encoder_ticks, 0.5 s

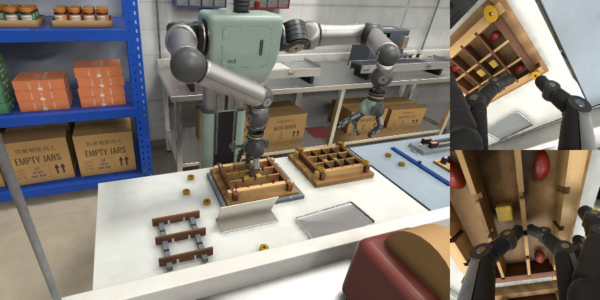R joints 91 13 -117 114 -63 -6 9, 356 -30 55, -8 1 -100, -100 0 8, 1, tips 0 -11 145, 23 78 145, 0 9 147, -23 79 145. L joints 131 85 -136 120 -84 0 -5, 378 455 171, 0 0 -100, 62 78 0, 28, tips 0 24 145, 23 -101 131, 0 -22 147, -23 -103 129. Torso joints 783. Base. Camera 1252 -458 713, -81 29 -50, 31 95 4
3080,2197,716,3351,1326,1978,2147,1,0,-11,145,23,78,145,0,9,147,-23,79,145,3534,3016,502,3409,1097,2049,1987,28,0,24,145,23,-101,131,0,-22,147,-23,-103,129,783,0,0,2048

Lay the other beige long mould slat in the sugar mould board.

3079,2197,715,3350,1326,1977,2147,12,0,-17,144,23,81,144,0,14,146,-23,82,144,3534,3016,502,3409,1097,2050,1987,28,0,24,144,23,-103,128,0,-22,147,-23,-103,129,783,0,0,2048
